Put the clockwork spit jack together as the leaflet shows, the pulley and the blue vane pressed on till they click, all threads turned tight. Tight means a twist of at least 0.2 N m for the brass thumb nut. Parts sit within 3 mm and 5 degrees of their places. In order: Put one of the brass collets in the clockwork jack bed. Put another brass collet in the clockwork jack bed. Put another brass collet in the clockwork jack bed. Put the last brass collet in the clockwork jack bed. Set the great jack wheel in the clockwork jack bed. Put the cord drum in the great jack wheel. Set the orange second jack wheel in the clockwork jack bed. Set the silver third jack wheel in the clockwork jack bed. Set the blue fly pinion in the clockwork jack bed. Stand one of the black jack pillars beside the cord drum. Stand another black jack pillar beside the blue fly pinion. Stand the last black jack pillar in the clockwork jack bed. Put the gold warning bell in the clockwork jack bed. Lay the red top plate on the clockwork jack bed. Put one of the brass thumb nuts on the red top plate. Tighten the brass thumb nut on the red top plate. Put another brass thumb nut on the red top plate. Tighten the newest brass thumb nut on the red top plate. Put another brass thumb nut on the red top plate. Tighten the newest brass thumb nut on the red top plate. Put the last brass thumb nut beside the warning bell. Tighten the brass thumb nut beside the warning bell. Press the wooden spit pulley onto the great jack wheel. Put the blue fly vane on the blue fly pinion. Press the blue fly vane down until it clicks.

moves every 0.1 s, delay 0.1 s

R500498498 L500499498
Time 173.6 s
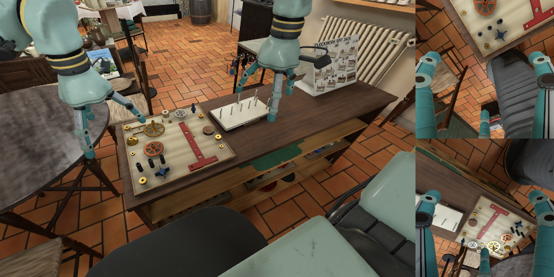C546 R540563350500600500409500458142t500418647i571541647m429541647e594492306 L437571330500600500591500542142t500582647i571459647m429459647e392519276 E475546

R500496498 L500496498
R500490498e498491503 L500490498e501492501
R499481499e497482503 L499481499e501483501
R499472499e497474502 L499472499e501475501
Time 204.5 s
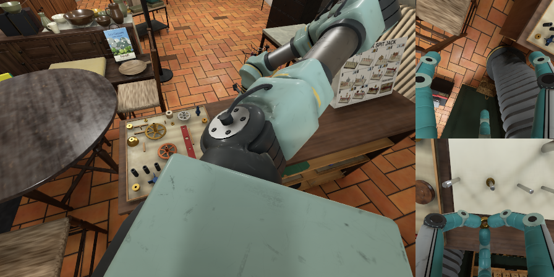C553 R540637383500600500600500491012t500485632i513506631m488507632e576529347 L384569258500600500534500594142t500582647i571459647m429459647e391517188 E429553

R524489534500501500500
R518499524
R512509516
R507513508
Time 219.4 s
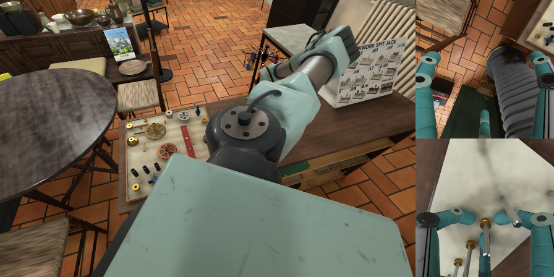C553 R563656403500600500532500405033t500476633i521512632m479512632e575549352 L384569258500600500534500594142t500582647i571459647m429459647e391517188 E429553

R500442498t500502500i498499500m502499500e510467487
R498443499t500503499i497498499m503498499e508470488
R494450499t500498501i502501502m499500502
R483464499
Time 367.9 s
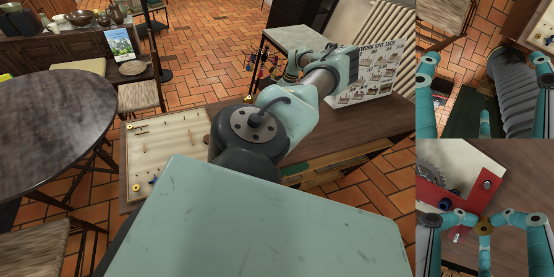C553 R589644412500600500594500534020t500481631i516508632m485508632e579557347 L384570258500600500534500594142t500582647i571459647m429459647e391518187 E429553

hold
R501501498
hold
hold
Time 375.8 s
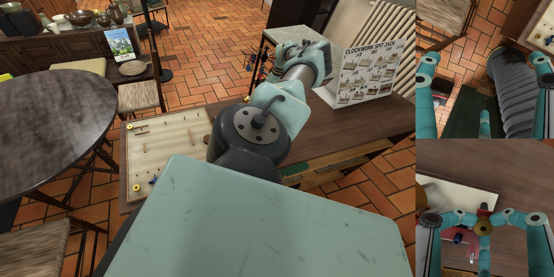C553 R579643422500600500600500497020t500480632i516507631m485508632e568559357 L384571258500600500534500594142t500582647i571459647m429459647e391518188 E429553

R500500497500571500500
R499500497500571500500
R499500497500570500500e500501500
R499500497500570500500
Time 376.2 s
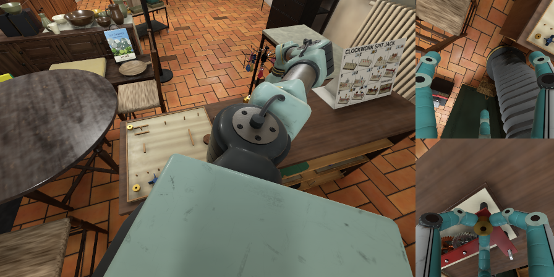C553 R579643421500600500564500424020t500480632i516507631m485508632e569558357 L384571258500600500534500594142t500582647i571459647m429459647e391518188 E429553

R499500498500571500500
R499500498500571500500t500508495i491496494
R499500499500571500500e498502500
R499500499500570500500
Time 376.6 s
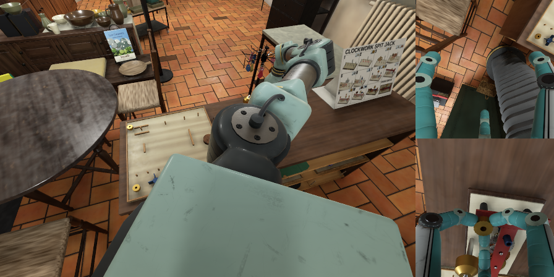C553 R579643421500600500486500401020t500480632i516507631m485508632e569558356 L384571258500600500534500594142t500582647i571459647m429459647e391518188 E429553

R499500499501570500500
R499499499500570500500
R499500500500571500500
R499500500500571501500e495504503
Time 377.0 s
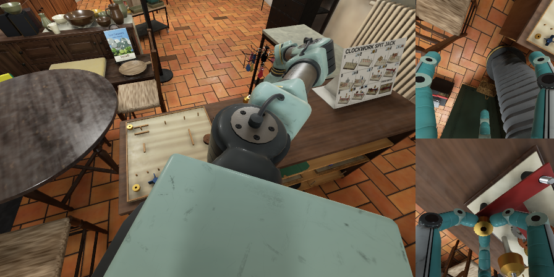C553 R578643421501600501418501443020t500480631i516508631m485508632e569557357 L384570258500600500534500594142t500582647i571459647m429459647e391518188 E429553

R500500500501571500500
R500499500501570501500
R501500500500570500500
R501500500500570501500
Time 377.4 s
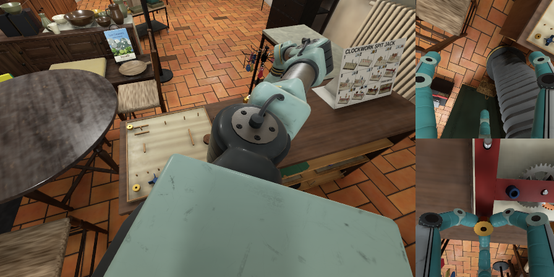C553 R578644422501600501403501524020t500480631i516508631m485508632e568558357 L384570258500600500534500594142t500582647i571459647m429459647e391518188 E429553

R501499500500571500500e496505502
R502499500501571500500
R502500499501571500500
R502500499501567501500
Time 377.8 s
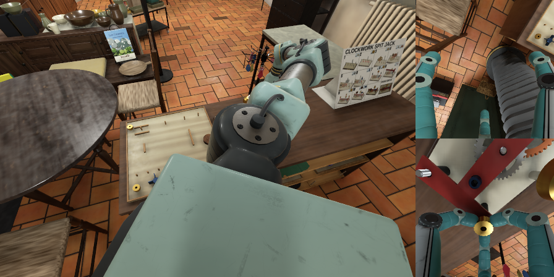C553 R579644422501600500453500588020t500480631i516508631m486508631e567559358 L384571258500600500534500594142t500582647i571459647m429459647e391518188 E429553

R502499499500547501500i491496495m506493495
R501499499500525500500
hold
R501499499500502500500
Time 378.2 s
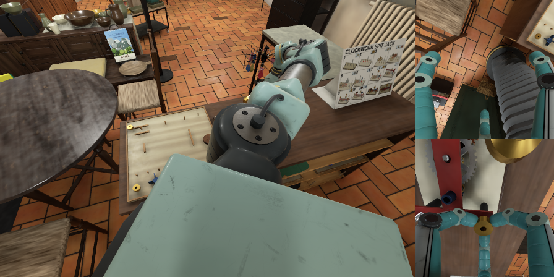C553 R579644422500600500512500599020t500480631i516508631m485507631e567559358 L384571258500600500534500594142t500582647i571459647m429459647e391518188 E429553

hold
hold
hold
R501500499500498500500t500506498i493496497m505495497
R501500499500493500500t500502499i498499499m502498499
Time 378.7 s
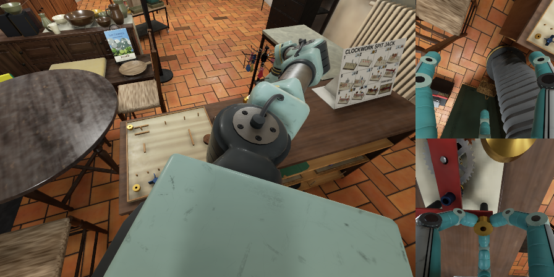C553 R579644422500600500514500599020t500480631i516508631m485507631e567559358 L384571258500600500534500594142t500582647i571459647m429459647e391518188 E429553

R501499499500473500500t500499500i501500500m499500500
R501499498500452500500t500498500i502501500m498501500
R501499498500436500500t500497500i503502500m497502500
R501499497500430500500m498502500
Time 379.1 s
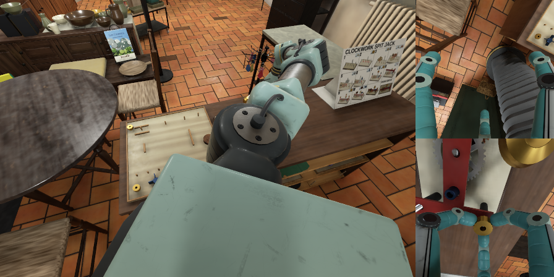C553 R579644423500600500487500599024t500478632i517508631m484507632e567558358 L384571258500600500534500594142t500582647i571459647m429459647e391518188 E429553

R500497498500428500500e501502499
R500497497500428500500t500501500
R500497497500428500500
R500497497500428500500
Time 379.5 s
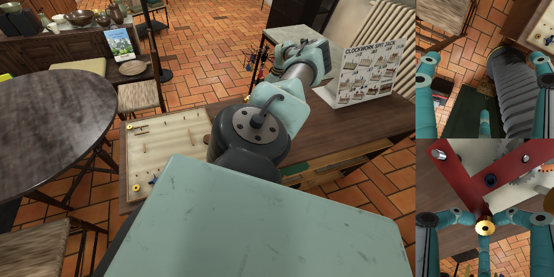C553 R579644422500600500417500556029t500476632i520510632m482509632e567558357 L384570258500600500534500594142t500582647i571459647m429459647e391518187 E429553

R500497498500428500500
R500497499500429500500m498501500
R500498498500429500500
R500498498500429500500i500501500m498502500e499503500
